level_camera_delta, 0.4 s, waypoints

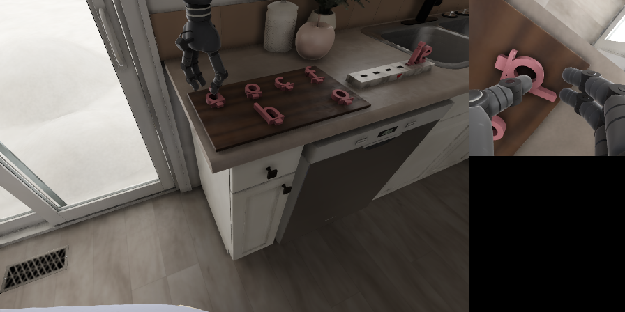R -86 350 619, 0 100 0, -80 0 60, 38, tips 0 -31 177, 15 30 178, -15 29 178. Base. Head 22 47. Camera 402, 0 73 68, 100 0 0

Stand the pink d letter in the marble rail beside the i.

R501500499500500500499t500502500i500498500m500498500 B500500500
